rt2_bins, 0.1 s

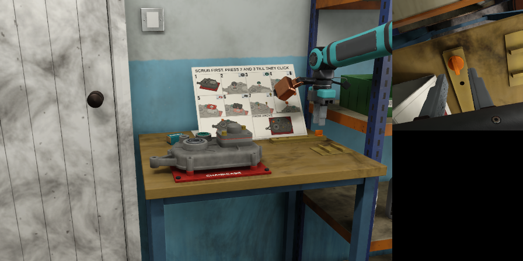R 690 -245 71, 1 1 -100, -89 45 0, 30. Camera -39 819 360, 79 -56 -25, -58 -81 -2

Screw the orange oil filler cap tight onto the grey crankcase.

0 128 128 128 128 128 128 185
